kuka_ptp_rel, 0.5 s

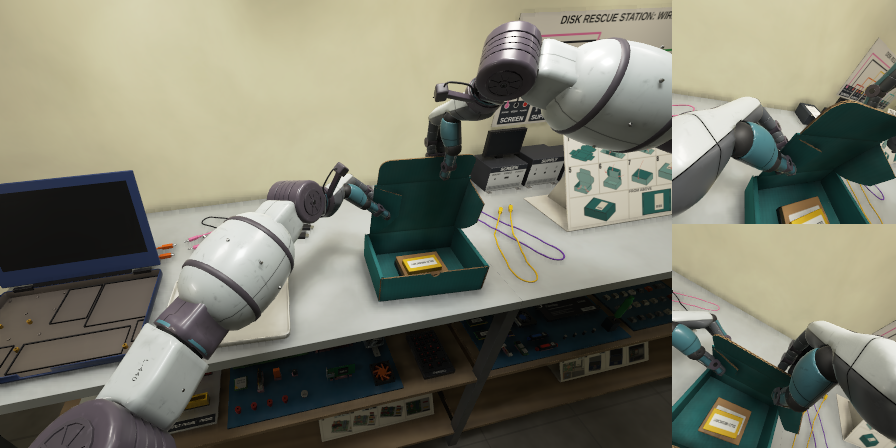R joints 137 29 -79 93 66 -92 65, 841 -27 269, 0 0 -100, 100 -8 0, 31, tips 22 30 153, 30 79 155, 6 82 154. L joints 107 49 -64 93 94 -40 49, 879 92 154, -6 -82 -57, -100 8 -1, 2, tips 22 -34 158, 29 -55 147, 6 -58 147. Torso joints 284. Base. Camera 249 325 586, 80 -16 -58, -21 -98 -2

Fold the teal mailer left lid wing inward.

R: PTP_REL {A1 -3.08, A2 0.26, A3 -0.80, A4 0.68, A5 -2.92, A6 1.67, A7 1.23}
R: GRIP(13.3)
R: SET_thumb({thumb_x -0.6, thumb_y 6.6, thumb_z 0.1})
R: SET_index({index_x -0.1, index_y -7.3, index_z 0.8})
R: SET_middle({middle_x 0.0, middle_y -7.8, middle_z 0.1})
L: PTP_REL {A1 0.00, A2 0.03, A3 0.00, A4 0.05, A5 -0.01, A6 0.01, A7 0.02}
L: GRIP(0.0)
